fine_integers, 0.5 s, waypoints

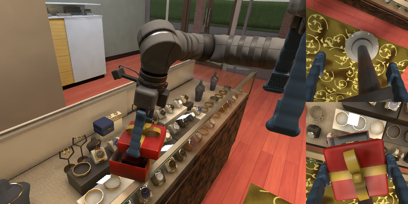R 543 -205 101, 14 -4 -99, -31 -95 0, 111. L 339 -33 302, 0 0 -100, -49 -87 0, 124. Camera 545 207 426, -6 -88 -47, -100 5 4
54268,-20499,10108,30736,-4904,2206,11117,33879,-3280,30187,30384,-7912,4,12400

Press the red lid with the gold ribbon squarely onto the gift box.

56701,-20192,8948,31169,-5044,2306,10895,33880,-3287,30189,30379,-7920,4,12400
